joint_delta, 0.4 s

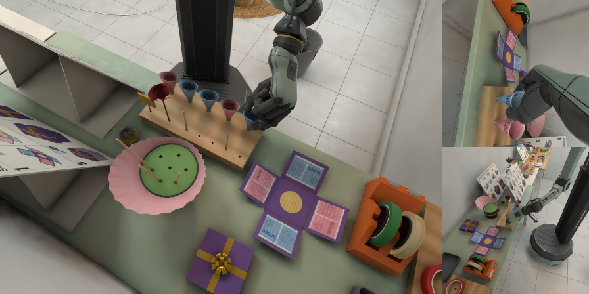R joints -41 9 83 -46 -66 12, 578 223 855, 26 -58 -77, 91 42 0, 20, tips 20 29 148, 20 84 149, 8 53 79, -13 49 71. Torso joints 750. Camera 944 165 1369, -46 -2 -89, -11 99 4

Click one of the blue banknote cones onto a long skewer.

R512517555526449426489t500508499i501492499m500500497r500502496
